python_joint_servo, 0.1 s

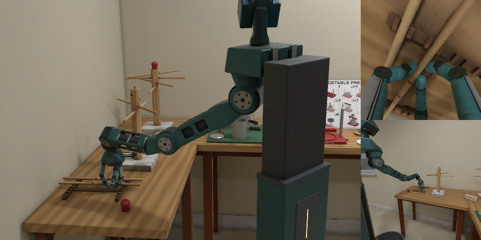R joints -27 52 44 -37 -80 -102, 637 219 29, 7 7 -99, -68 73 0, 17, tips 0 -17 153, 15 8 153, -14 8 153. Torso joints 618. Base. Camera -895 1084 778, 75 -61 -27, -64 -77 -3
arm.servo_j([-0.478, 0.902, 0.765, -0.652, -1.394, -1.783])
arm.gripper.move(0.017)
arm.move_thumb(0.000, -0.017, 0.153)
arm.move_index(0.015, 0.008, 0.153)
arm.move_middle(-0.014, 0.008, 0.153)
torso.move(0.618)
base.move(0.000, 0.000, 0.000)

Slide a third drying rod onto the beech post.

arm.gripper.move(0.000)
arm.move_thumb(0.000, -0.004, 0.145)
arm.move_index(-0.002, -0.001, 0.142)
arm.move_middle(0.002, -0.001, 0.142)
